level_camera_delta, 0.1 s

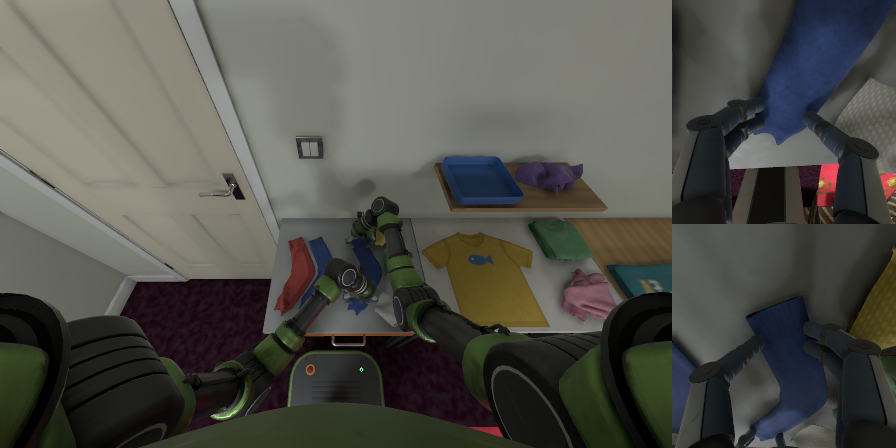R 102 836 478, 0 100 0, 98 0 18, 43, tips 0 -30 146, 12 29 147, -12 29 147. L 85 836 244, 0 100 0, 99 0 -16, 42, tips 0 30 146, 12 -29 147, -12 -29 147. Base. Head 0 55. Camera 1657, 0 82 57, 100 0 0

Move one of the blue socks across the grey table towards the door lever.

R500504500t500500499i500500500m500500499 L500504500500500500499t500500500i500500500m500500500 B500500500
